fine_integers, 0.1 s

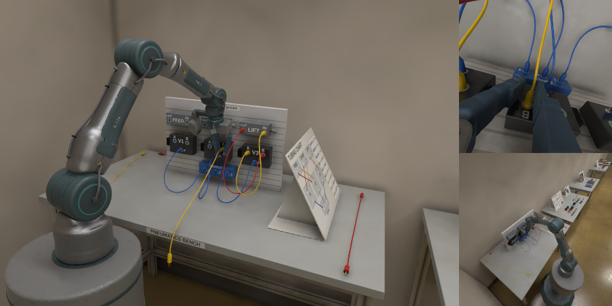R 660 -80 154, 25 2 -97, -6 100 0, 20. Base. Camera -523 -722 593, 85 43 -31, 46 -89 3
66018,-7969,15434,-889,28881,109,1952,0,0,0

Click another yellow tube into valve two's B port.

65769,-8030,16468,-893,28889,111,1952,-2,13,0
